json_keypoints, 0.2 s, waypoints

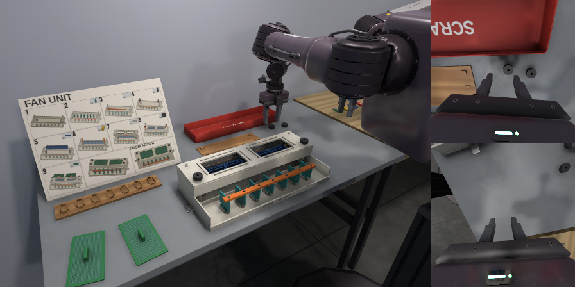R 398 -117 138, 0 0 -100, 100 0 0, 34. L 595 65 45, -1 0 -100, 4 -100 0, 46. Base. Camera -346 669 569, 81 -31 -51, -35 -94 1
{"right": {"points": [397.7, -117.2, 258.0, 370.6, -116.6, 138.0, 424.7, -116.7, 138.0]}, "left": {"points": [596.0, 64.9, 165.4, 596.2, 32.0, 45.3, 593.2, 98.1, 45.4]}, "base": [0.0, 0.0, 0.000]}

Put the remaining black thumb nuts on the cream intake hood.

{"right": {"points": [397.7, -117.8, 258.0, 370.5, -117.2, 138.0, 424.6, -117.3, 137.9]}, "left": {"points": [603.8, 52.8, 157.0, 608.9, 20.4, 36.9, 598.4, 85.7, 37.1]}, "base": [-0.1, 0.1, 0.000]}
